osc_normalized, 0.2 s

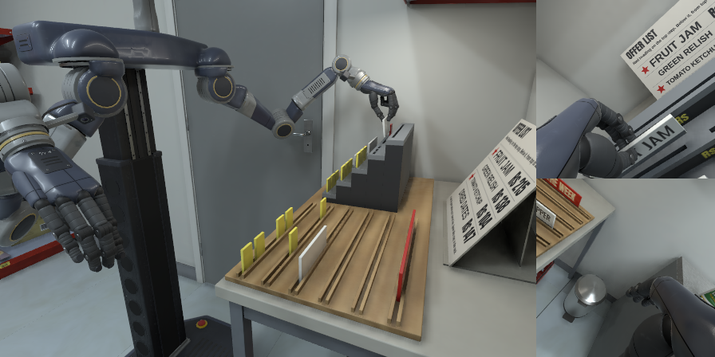R 320 -422 176, 0 0 -100, 100 0 0, 96, tips 15 -12 123, 21 106 124, 4 106 125, -13 107 122, -28 104 102. L 574 495 256, 23 4 -97, -97 0 -23, 2, tips 15 -39 124, 24 -55 125, 7 -55 125, -10 -43 56, -22 -41 51. Base. Camera 729 -638 378, -46 84 -29, 88 47 -3

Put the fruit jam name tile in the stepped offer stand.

[0.000, 0.000, 0.000, 0.000, 0.000, 0.000, -1.00, 0.000, 0.000, 0.000, 0.000, 0.000, 0.000, 0.000, 0.000, 0.000, 0.000, 0.000, 0.000, 0.000, 0.000, 0.000, 0.000, 0.098, -0.065, 0.006, -0.022, -0.008, 1.00, 0.000, 0.000, 0.000, 0.000, 0.000, 0.000, 0.000, 0.000, 0.000, 0.000, 0.000, 0.000, 0.000, 0.000, 0.000, 0.000, 0.000, 0.000]
